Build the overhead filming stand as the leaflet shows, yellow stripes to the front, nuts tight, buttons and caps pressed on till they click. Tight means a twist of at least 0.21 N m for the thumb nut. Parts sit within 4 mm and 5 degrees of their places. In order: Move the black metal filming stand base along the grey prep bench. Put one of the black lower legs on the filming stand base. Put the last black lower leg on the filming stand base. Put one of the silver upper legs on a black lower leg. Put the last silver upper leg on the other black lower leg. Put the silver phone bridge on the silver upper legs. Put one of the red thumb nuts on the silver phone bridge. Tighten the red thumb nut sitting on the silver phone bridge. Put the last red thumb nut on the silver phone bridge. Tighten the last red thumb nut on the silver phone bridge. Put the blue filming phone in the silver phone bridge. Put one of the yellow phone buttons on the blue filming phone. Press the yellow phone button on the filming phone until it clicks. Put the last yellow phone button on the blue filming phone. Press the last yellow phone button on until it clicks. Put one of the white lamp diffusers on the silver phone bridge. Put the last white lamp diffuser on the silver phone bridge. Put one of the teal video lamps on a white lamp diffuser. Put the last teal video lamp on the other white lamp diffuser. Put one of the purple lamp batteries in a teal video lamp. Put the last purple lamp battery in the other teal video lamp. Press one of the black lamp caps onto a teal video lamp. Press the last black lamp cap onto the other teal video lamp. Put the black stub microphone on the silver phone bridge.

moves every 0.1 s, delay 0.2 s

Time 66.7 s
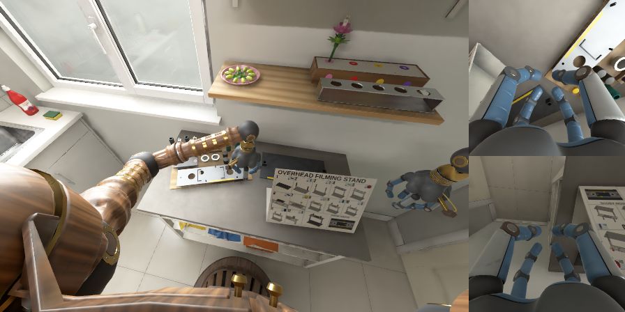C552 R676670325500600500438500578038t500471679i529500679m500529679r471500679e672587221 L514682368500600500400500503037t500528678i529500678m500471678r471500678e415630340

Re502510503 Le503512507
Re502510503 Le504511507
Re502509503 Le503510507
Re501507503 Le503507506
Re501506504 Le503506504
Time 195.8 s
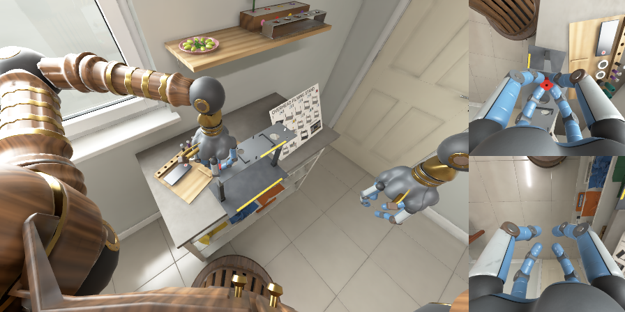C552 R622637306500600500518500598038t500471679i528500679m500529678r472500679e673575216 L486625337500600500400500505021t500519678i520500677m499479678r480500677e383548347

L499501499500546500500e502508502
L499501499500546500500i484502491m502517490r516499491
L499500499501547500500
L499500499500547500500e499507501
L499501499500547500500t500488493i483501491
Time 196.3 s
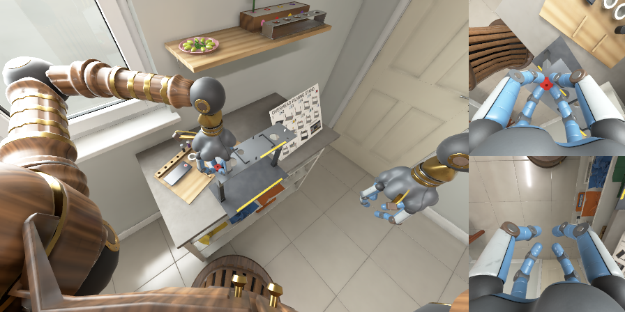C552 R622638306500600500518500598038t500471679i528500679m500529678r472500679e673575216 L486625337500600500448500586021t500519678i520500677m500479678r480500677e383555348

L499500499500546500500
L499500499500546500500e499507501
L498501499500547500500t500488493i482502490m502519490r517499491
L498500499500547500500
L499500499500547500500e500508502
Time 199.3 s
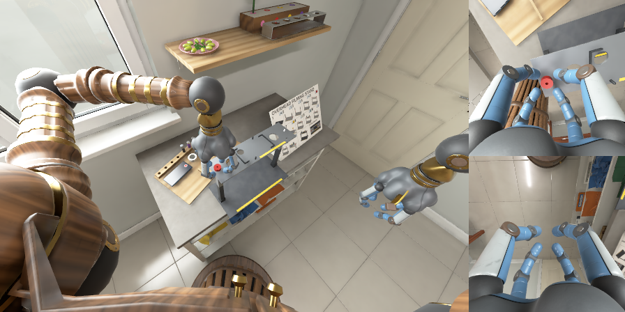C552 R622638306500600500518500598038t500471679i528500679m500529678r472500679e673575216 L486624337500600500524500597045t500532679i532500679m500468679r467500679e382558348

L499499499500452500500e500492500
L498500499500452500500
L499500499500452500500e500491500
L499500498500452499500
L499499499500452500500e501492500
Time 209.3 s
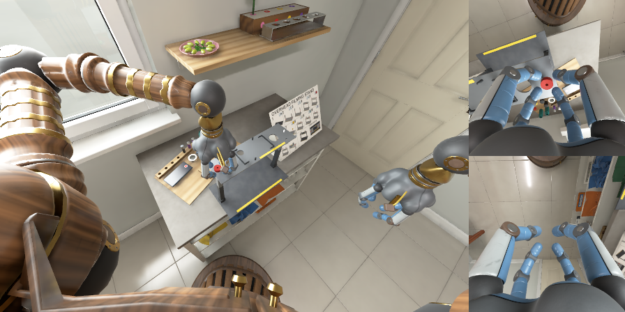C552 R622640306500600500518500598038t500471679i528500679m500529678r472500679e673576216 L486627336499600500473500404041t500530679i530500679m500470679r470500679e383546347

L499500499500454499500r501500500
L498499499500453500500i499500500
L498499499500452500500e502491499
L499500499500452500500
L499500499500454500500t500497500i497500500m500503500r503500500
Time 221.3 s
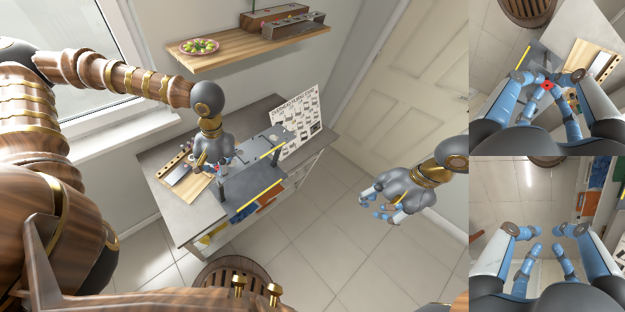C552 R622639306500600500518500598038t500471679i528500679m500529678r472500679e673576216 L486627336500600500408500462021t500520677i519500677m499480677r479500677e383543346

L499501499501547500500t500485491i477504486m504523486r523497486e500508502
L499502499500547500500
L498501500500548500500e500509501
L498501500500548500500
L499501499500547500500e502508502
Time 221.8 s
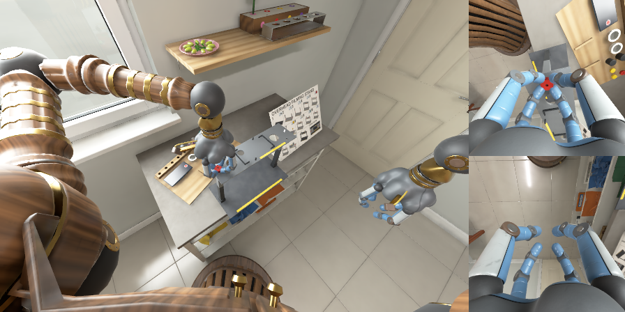C552 R622639306500600500518500598038t500471679i528500679m500529678r472500679e673576216 L486627337500600500417500556021t500520677i519500677m500480677r479500677e382548347

L499502499500547500500
L498501499501548500500e500507501
L498501499501548500500
L499501499500547500500e499506501
L499501499500547500500
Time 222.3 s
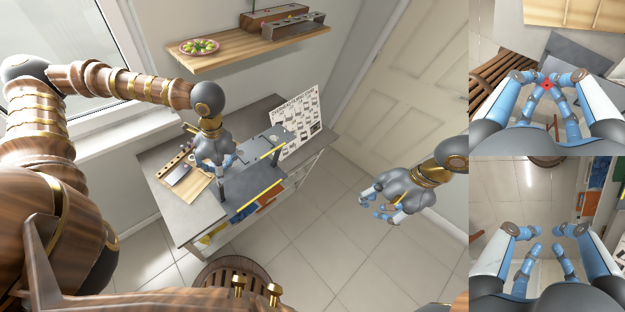C552 R622639306500600500518500598038t500471679i528500679m500529678r472500679e673576216 L486627337500600500493500600021t500520677i519500677m500480677r479500677e383552348

L499501500500548500500
L499501499500548500500e501508502
L498501499500547500500
L498502499500547500500e498505500
L498501499500547500500t500491496i486502493m502514493r514498493
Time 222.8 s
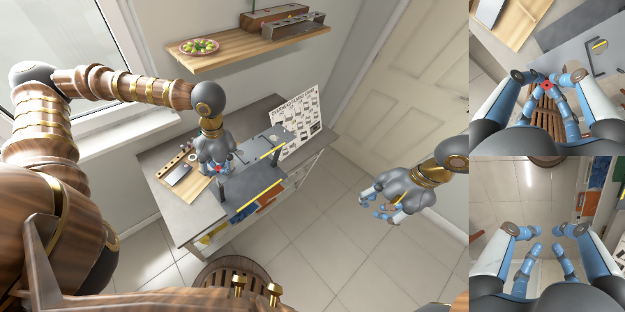C552 R622640306500600500518500598038t500471679i528500679m500529678r472500679e673577216 L486628336500600500567501574021t500520677i519500677m500480677r479500677e383556348

L499501499500547500500t500499500i499500500m500501500r501500500
L499501499500543500500t500501500i501500500m500499500r499500500e499506501
L498501500500526500500t500501500i501500500m500499500r499500500
Lt500502499i502501499m501499499r499499499
Lt500503499i502501499m501498499r498499499
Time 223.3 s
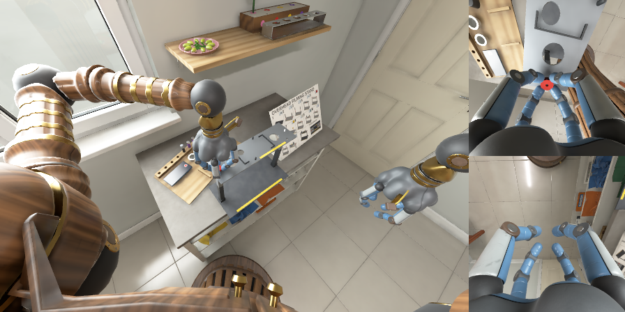C552 R622638306500600500518500598038t500471679i528500679m500529678r472500679e673576216 L486627336499600500600501500024t500521678i521500678m499478678r478501678e383557348

Lt500510500i511500500m501491500r491499500
Lt500509501i513500501m500491501r491500501
L499500499t500507502i509500502m500492502r493500502
hold
Li503500501m500497501r497500501
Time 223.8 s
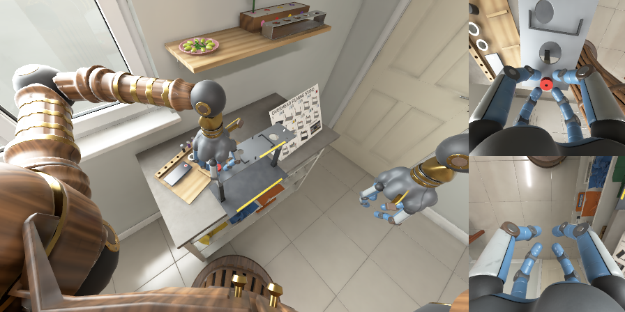C552 R622638306500600500518500598038t500471679i528500679m500529678r472500679e673576216 L486627336499600500600501498042t500531678i531500678m500470678r470500678e383557348

L499499499500496500500t500502501i503500501
L499496499500489500500m500498501r497500501
L499496499500477499500r499500501
L499497499500464499500i499500500e500495499
L498499499500456500500r501500500
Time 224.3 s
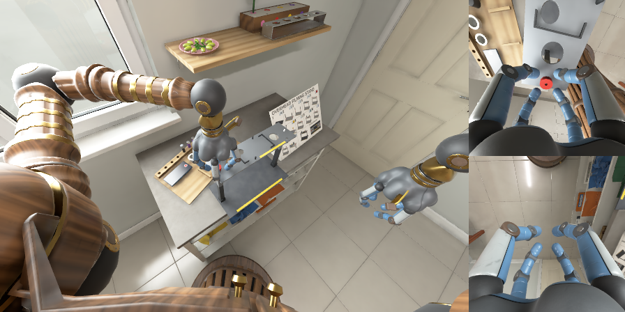C552 R622638306500600500518500598038t500471679i528500679m500529678r472500679e673576216 L486626336500600500599500516047t500533679i534500679m500467679r466500679e383556348

L498500499500454500500e499492499
L499500499500454500500
L499499499500454500500
L499499499500454500500e501492500
L498500499500454500500
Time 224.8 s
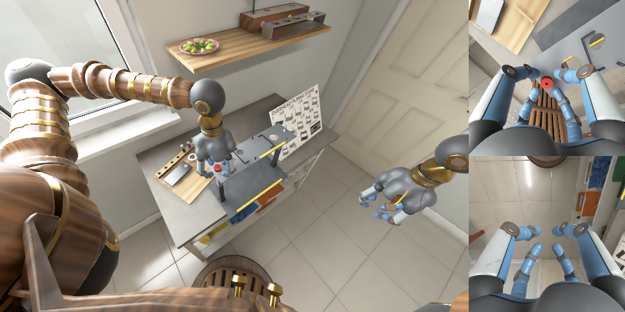C552 R622639306500600500519500598038t500471679i528500679m500529678r472500679e673576216 L486626337500600500559500580047t500533679i533500679m500467679r467500679e383554348

L499500499500454500500e499491499
L499500499500454500500
L499499499500454500500
L499499499500454500500e501493500
L498500499500454500500t500499500
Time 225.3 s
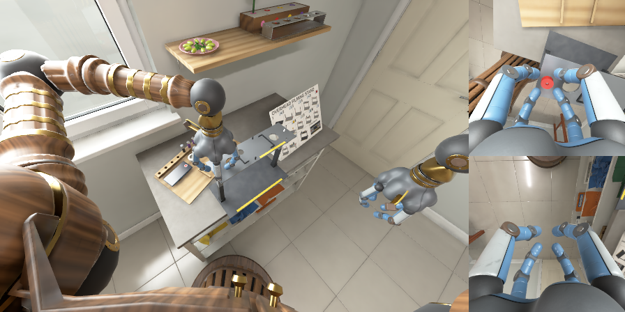C552 R622638306500600500519500598038t500471679i528500679m500529678r472500679e673576216 L486626337500600500476500597047t500533679i533500679m500467679r467500679e383549347

L499499499500454500500e500491499
L499500499500454499500
L499499499500454500500e501491499
L498499499500454500500t500498499i499500499m500503499r502500499
L499500499500454500500t500495498i493500498m500508497r508500497
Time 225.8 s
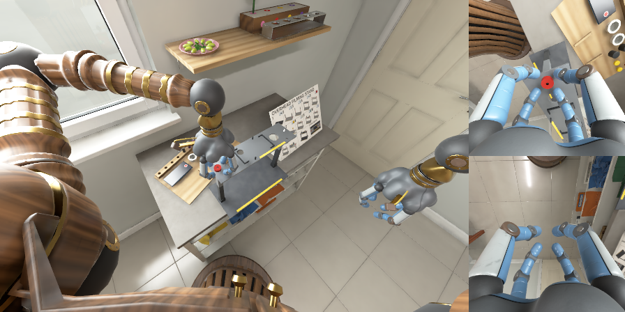C552 R622639306500600500518500598038t500471679i528500679m500529678r472500679e673576216 L486626336500600500406500535046t500532679i533500679m500467679r467500679e383544346

L499500499500454500500t500498500i497500500m500503500r503500500e500490499
L499499499500454500500t500496499i495500498m500506498r506500498
L499499499500454500500t500501501i501500501m500499501r499500501
L498500499500453499500e501490497
L498500499500452499500
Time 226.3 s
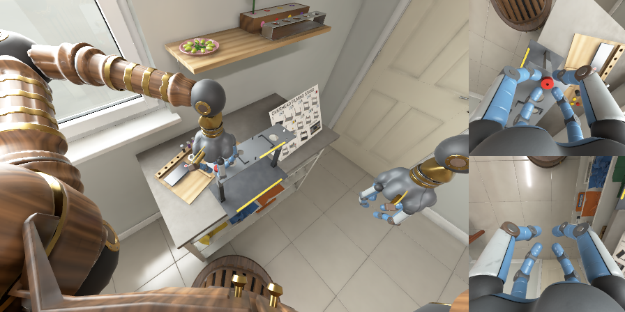C552 R622639306500600500518500598038t500471679i528500679m500529678r472500679e673576216 L486626336500600500414500450036t500528678i528500677m500473678r473500678e384539346

L499499499500452500500
L499499499500452500500e503490499
L499500499500452500500
L499499499500452499500
L498499499500452499500e503490497
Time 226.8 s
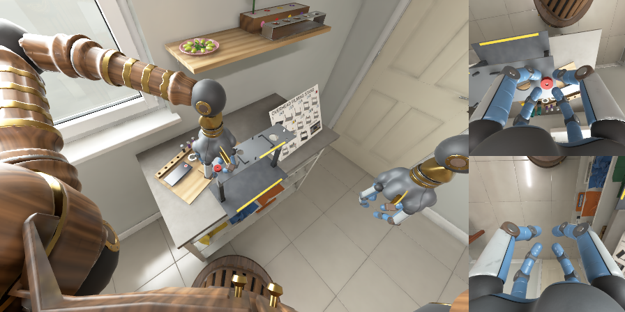C552 R622639306500600500518500598038t500471679i528500679m500529678r472500679e673576216 L486626336499600500479500402039t500530679i530500679m500471679r471500678e385534345

L498500499500452500500
L498500499500452500500e504488498
L499499499500452500500
L499499499500454500500
L499500499501464499500e499502500
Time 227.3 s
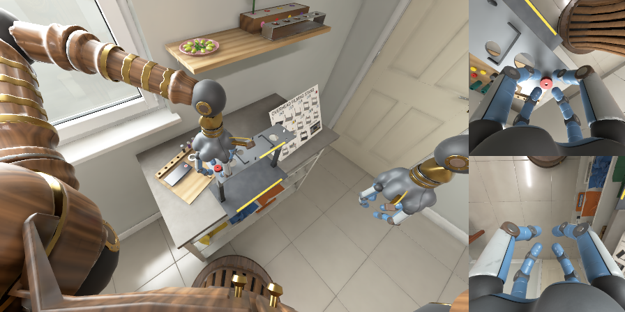C552 R622639306500600500518500598038t500471679i528500679m500529678r472500679e673576216 L486626336499600500572500430039t500530679i530500679m500471679r471500679e387526344

L498501499501478499500e494514502
L498500499500490500500
L498500499500497500500
hold
L499500499500500500500t500498500i498500500m500502500r501500500
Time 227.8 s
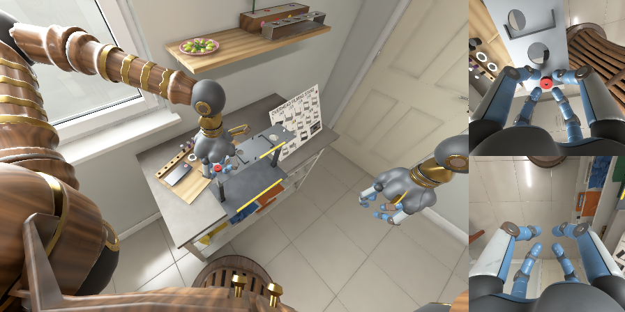C552 R622639306500600500518500598038t500471679i528500679m500529678r472500679e673576216 L486626336500600500593500462039t500530679i530500679m500471679r471500679e386529344

L499499499t500492500i493500500m500507500r507500500
Lt500495499i496500499m500503499r503500499
Lt500489495i485500493m500516493r516500493
Lt500497500i497500500m500503500r503500500
Lt500503502i503500502m500497502r498500502
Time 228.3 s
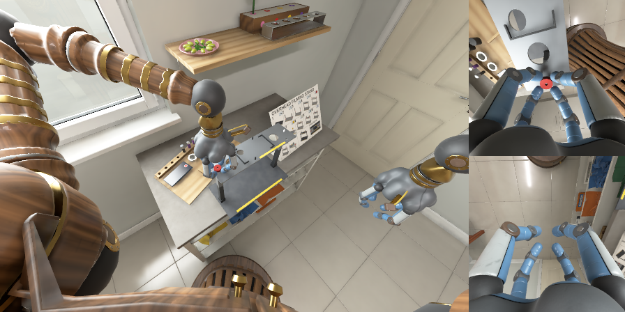C552 R622639306500600500518500598038t500471679i528500679m500529678r472500679e673576216 L486626336500600500593500462026t500522677i523500677m500477677r477500677e386528344

Lt500493496i488500494m500511494r510500495
Lt500481488i472500482m500528482r527500482
Lt500474483i463500474m500537474r535500474
Lt500476484i465499475m500534475
Lm499533476r532501477
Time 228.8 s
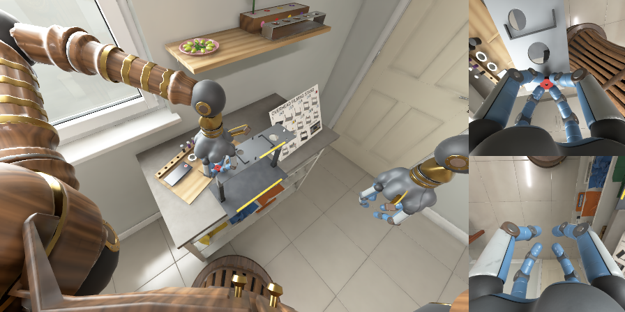C552 R622639306500600500518500598038t500471679i528500679m500529678r472500679e673576216 L486627336500600500593500462020t500520676i521501676m501480676r481499676e386529344

hold
Lt500478485r531502477
Li466497475m497533476
hold
L499498499
hold
Lr531503478
L499498499
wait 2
L499500499i466496476m497533476r531504478
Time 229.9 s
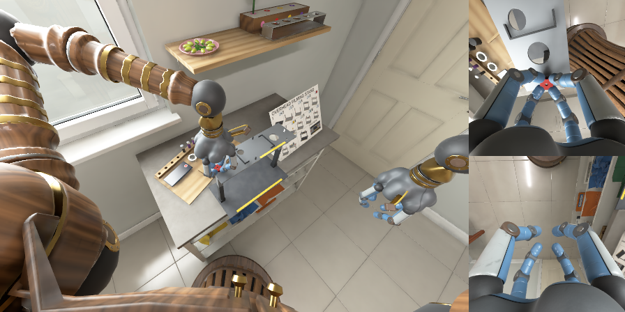C552 R622639306500600500518500598038t500471679i528500679m500529678r472500679e673576215 L486627336500600500593500462020t500520676i521502676m501480676r481499675e386528344

L499503499
L499505499500503500500
L499505499500509500500
L498504499500517500500
L498503500500526500500
L498503500500531500500
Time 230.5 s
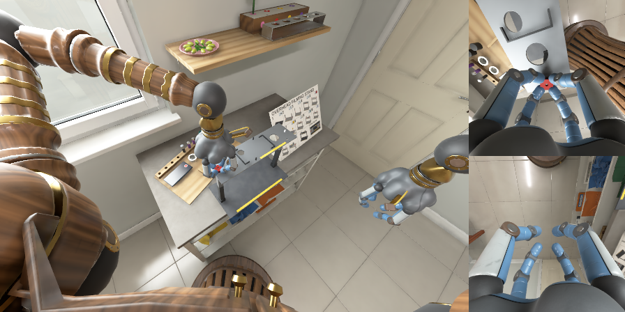C552 R622639306500600500518500598038t500471679i528500679m500529678r472500679e673576216 L486627337500600500587500450020t500520676i520501676m500480676r481500675e386530345

L498503500500532500500
L498503499500533500500
L498503499500533500500
L498503500500532500500
L498503500500532500500
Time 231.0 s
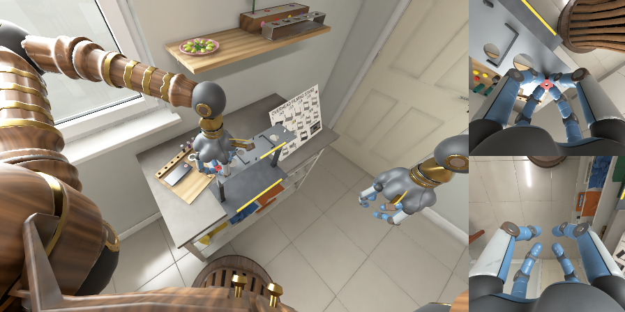C552 R622639306500600500518500598038t500471679i528500679m500529678r472500679e673576216 L486627337500600500543500410020t500520676i520501676m500480676r481500675e385536346

L498503499500533500500
L498503499500533500500
L498503499500532500500
L498503500500532501500
L498503500500533501500
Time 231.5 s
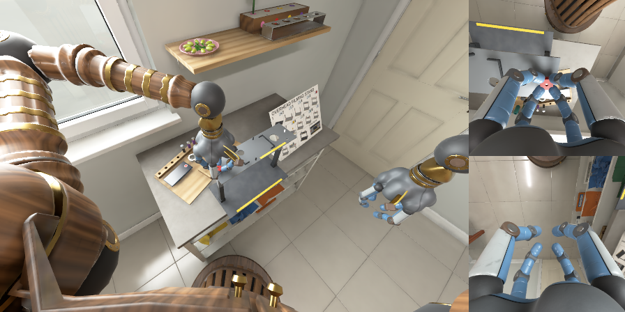C552 R622639306500600500518500598038t500471679i528500679m500529678r472500679e673576216 L486627336500600500484500401020t500520676i520501676m500480676r481500675e383541346

L499503499500533500500
L499503499500532500500
L498503500500532500500
L498503500500533500500t500478486i466495476m497533477
L498503499500533500500
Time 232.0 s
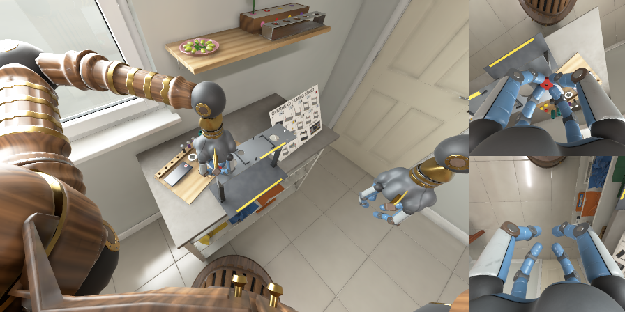C552 R622639306500600500518500598038t500471679i528500679m500529678r472500679e673576216 L486627337500600500435500424020t500520676i520501676m500480676r481500675e383544347

L499503499500531500500
L499503499500529500500
L498503499500529500500i467498476
L498503499500529500500
L498503500500529500500
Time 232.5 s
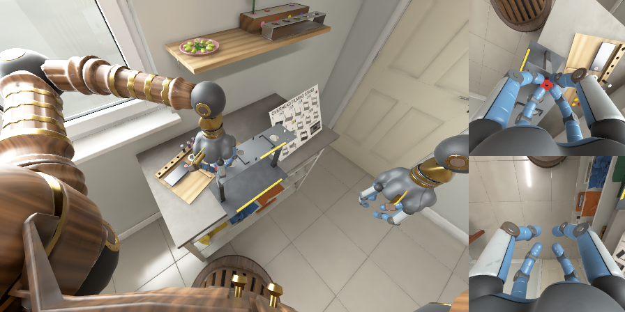C552 R622639306500600500518500598038t500471679i528500679m500529678r472500679e673576216 L486627337500600500402500478020t500520676i520498676m499480676r481501676e383549348

L499503500500529500500
L499503499500529500500i468500477m500533477r532500478
L499504499500529500500
L499503499500529500500
L499503500500529500500i468501477r532499478
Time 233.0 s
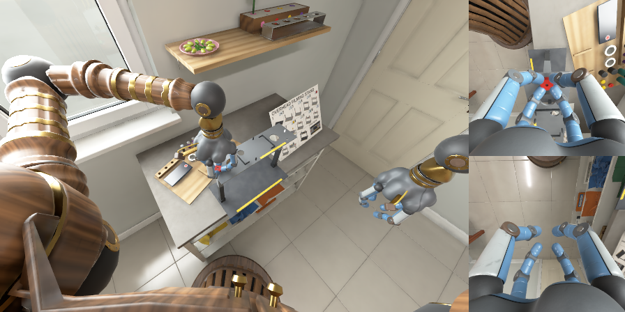C552 R622639306500600500518500598038t500471679i528500679m500529678r472500679e673576216 L486628337500600500403500526020t500520676i520498676m498480676r481502675e383552348

L499503500500529500500
L499503500500529500500
L499504499500529499500i467502477m502533477r532498478
L499503499500529499500
L499503500500529500500i468504477
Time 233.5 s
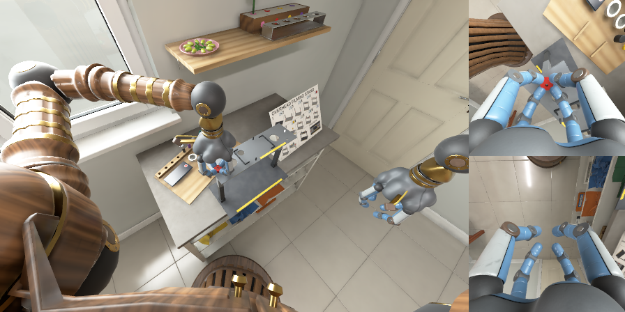C552 R622639306500600500518500598038t500471679i528500679m500529678r472500679e673576216 L486628337500600500434500575020t500520676i520497676m497480676r481502675e383556348

L499503500500529500500i468505477m503533476r532496477
L499503500500530500500
L499504499500530500500i468508477m506533476r532493477
L499503499500529500500i467511476m508532477r530490478
L499503499500529500500
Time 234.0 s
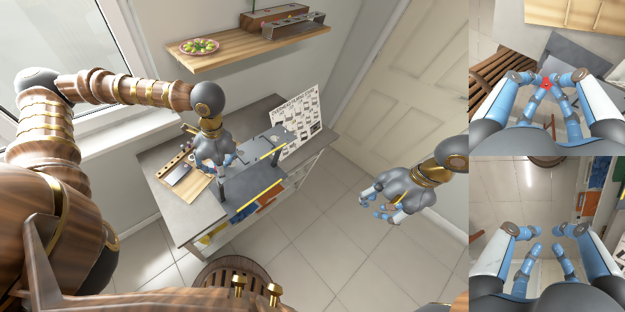C552 R622639306500600500518500598038t500471679i528500679m500529678r472500679e673576216 L486628337500600499477501597019t500519676i520494675m494481675r482506675e383559348

L499503499501530500500i467516476m512531478r530486479
L499503499501530500500i467518476m514531478r529484480
L499502500500529500500t499479486i467518476m517532478r529483480
L499503500500528500500
L498503499500522499500t499478486i466517475m519532478r529483480
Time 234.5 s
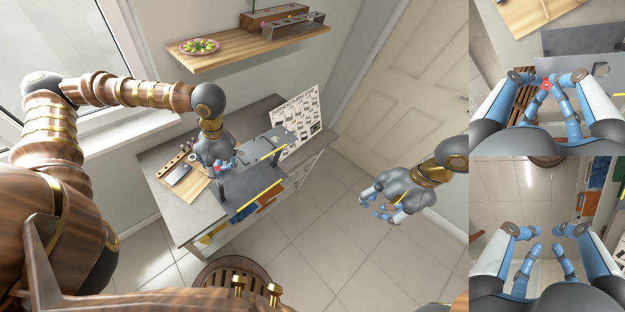C552 R622639306500600500518500598038t500471679i528500679m500529678r472500679e673576216 L486628337500600500535500594018t500519676i519495675m491482674r482506674e383562349

L498503499500515499500
L499503500500511500500t499478486i466518474m520532477r529483479
L499503500500511500500t499478485i467518475m520532477
L499503500500511500500t498478486i467518475m521532477r529484479
L499503500500511500500t498478486
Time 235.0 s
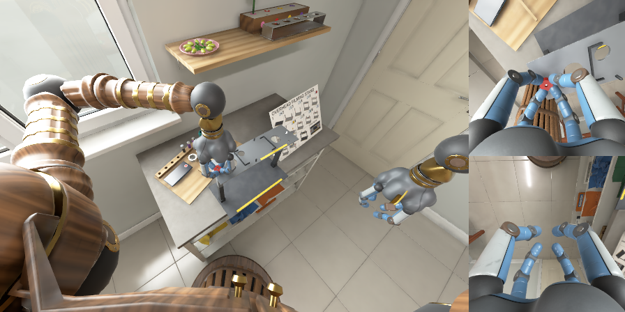C552 R622639306500600500518500598038t500471679i528500679m500529678r472500679e673576216 L486628337500600499559500581018t500519676i520497675m492481675r482502675e383564349

L499500499500497500500t498478486
Lt498478486i466512475m512533476r529490479
Lt499478486i465507474m507532476r528495480
Lt499478486i465505475m504532477r527498481
hold
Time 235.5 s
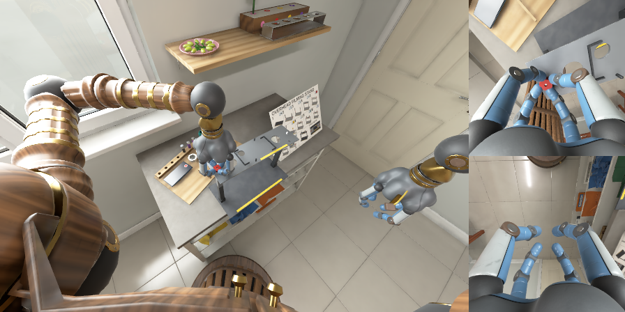C552 R622639306500600500518500598038t500471679i528500679m500529678r472500679e673576216 L486628336500600499558500581019t500519676i521506676m506481676r483494674e383564348

Lt499478486i464503475m502532477r527499481
hold
Lt499478486i464502475m501532477r527500481
L499499499500500500500t499478486i464501474r527501481
L498495499500494500500
L498493499500483499500i464500474m500532476r527502481
L498494499500468499500e497493498
L498495498500458500500i464496474m497532477r526505482e501490500
